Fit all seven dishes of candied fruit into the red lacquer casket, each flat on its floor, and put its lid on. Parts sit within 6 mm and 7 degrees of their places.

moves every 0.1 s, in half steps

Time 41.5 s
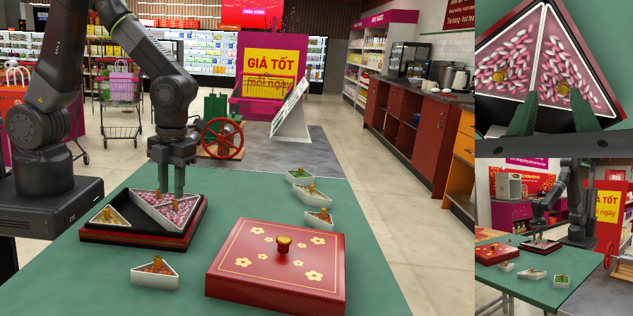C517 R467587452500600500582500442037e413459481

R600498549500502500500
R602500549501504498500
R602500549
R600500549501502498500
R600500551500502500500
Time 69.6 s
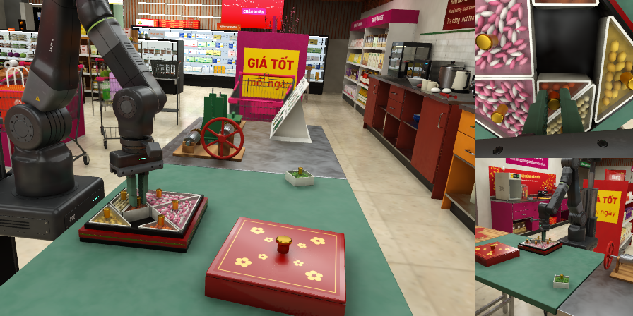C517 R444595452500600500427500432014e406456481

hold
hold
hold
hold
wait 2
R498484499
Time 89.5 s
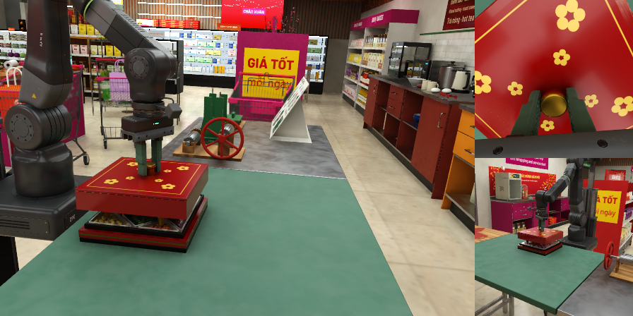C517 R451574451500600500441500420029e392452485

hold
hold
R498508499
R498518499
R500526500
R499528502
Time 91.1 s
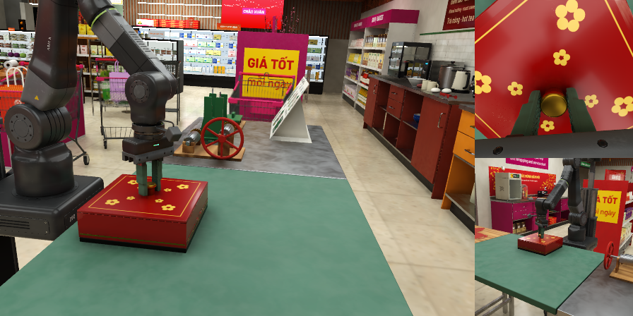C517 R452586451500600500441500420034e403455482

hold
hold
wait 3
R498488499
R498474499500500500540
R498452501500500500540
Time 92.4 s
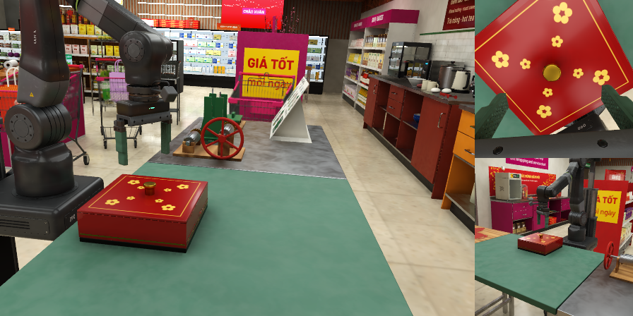C517 R448564452501600500441500420110e383451488

R481464509
R488478505
hold
hold
hold
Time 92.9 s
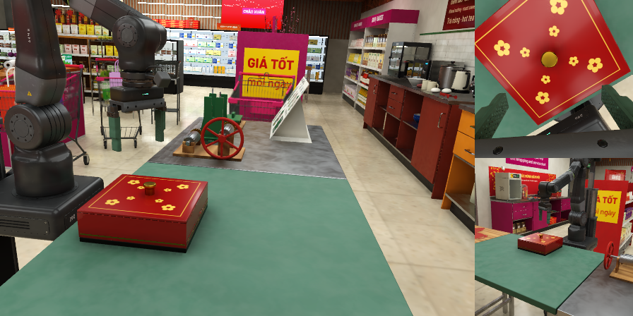C517 R446559453500600500441500420110e377450489

hold
hold
hold
hold
hold
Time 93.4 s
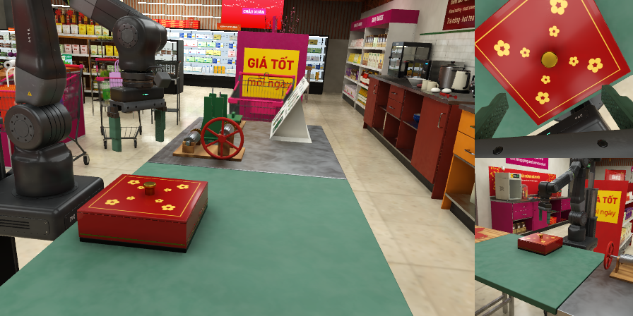C517 R446559453500600500441500420110e377450489

hold
hold
hold
hold
hold
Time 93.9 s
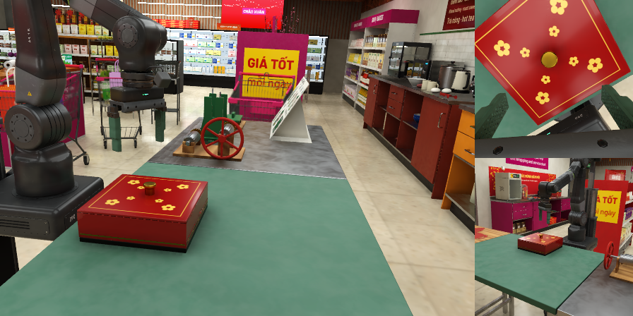C517 R446559453500600500441500420110e377450489

done
